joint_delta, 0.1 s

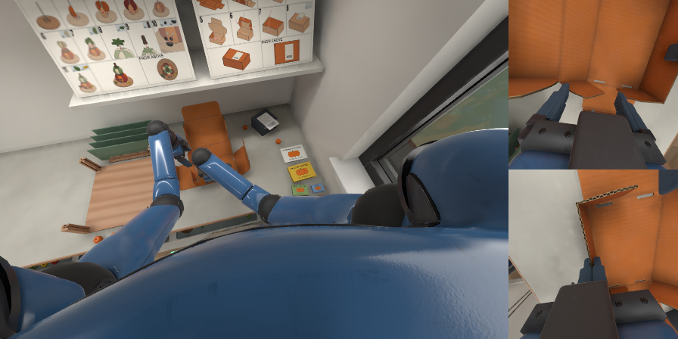R joints -40 22 79 -2 -97 -51, 462 102 63, 6 1 -100, 100 2 6, 6. L joints 4 28 73 10 -101 -90, 598 208 91, 0 -18 -98, -100 -3 0, 87. Torso joints 725. Base. Camera 86 -16 830, 44 -10 -89, -23 -97 0

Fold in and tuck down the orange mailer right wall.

R506509463502514499494 L516472536534481494499 T499 B500500500
